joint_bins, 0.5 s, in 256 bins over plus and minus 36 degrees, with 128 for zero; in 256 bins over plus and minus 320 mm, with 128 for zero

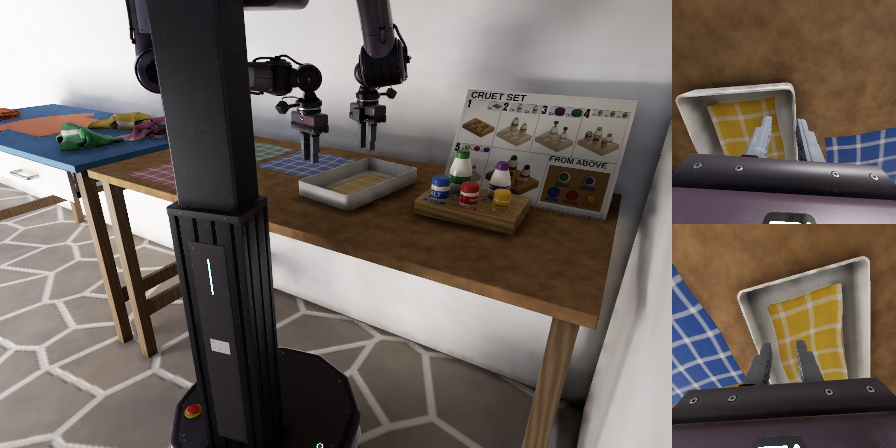R joints 14 8 -9 75 -75 -80 -63, 457 -159 909, 0 0 -100, -56 -83 0, 30. L joints -4 5 -48 95 -16 -88 30, 287 -43 907, 0 0 -100, 56 83 0, 30. Torso joints 946. Base. Camera -811 -474 1232, 87 28 -41, 31 -95 -1

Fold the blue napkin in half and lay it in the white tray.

127 128 129 129 127 128 128 69 129 128 127 128 128 128 129 69 128 148 182 95
